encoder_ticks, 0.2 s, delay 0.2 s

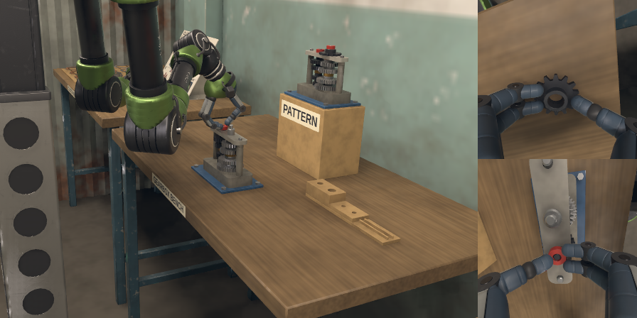R joints -54 7 111 -36 -89 -135, 409 104 139, 9 -2 -100, -100 0 -9, 10, tips 0 -14 127, 12 14 131, -12 14 131. L joints 52 2 96 -12 -59 -161, 351 596 7, 0 0 -100, 38 93 0, 33, tips 0 26 129, 12 -25 131, -12 -24 131. Torso joints 704. Base. Camera -190 -1169 529, 43 84 -32, 90 -44 3
1432,2131,3306,1641,1040,513,10,0,-14,127,12,14,131,-12,14,131,2638,2065,3142,1914,1376,211,33,0,26,129,12,-25,131,-12,-24,131,704,0,0,2048

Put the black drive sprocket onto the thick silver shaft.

1430,2125,3297,1635,1053,522,0,0,0,118,12,1,123,-12,1,124,2638,2067,3140,1915,1376,212,34,0,26,130,12,-25,131,-12,-24,131,704,0,0,2048
